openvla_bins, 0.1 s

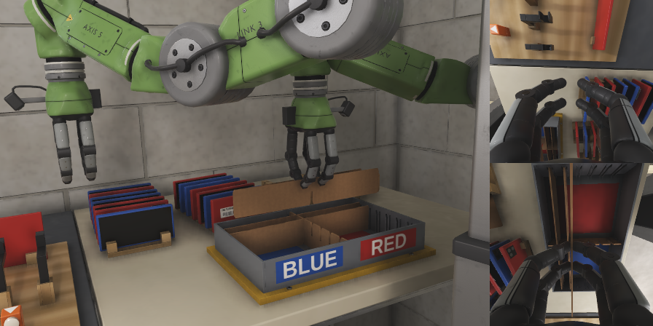R 120 29 778, 4 98 21, 42 17 -89, 0, tips 18 -5 146, 18 7 146, -18 7 146, -18 -6 146. L -278 15 712, 5 98 19, -43 -16 89, 16, tips 18 16 147, 18 -16 146, -18 -16 146, -18 16 146. Base. Camera 317, -4 -98 -20

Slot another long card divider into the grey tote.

127 132 124 128 128 128 0 128 128 128 128 128 128 128 128 128 128 128 128 128 128 128 128 128 128 33 128 128 128 128 128 128 128 128 128 128 128 128 128 128 128
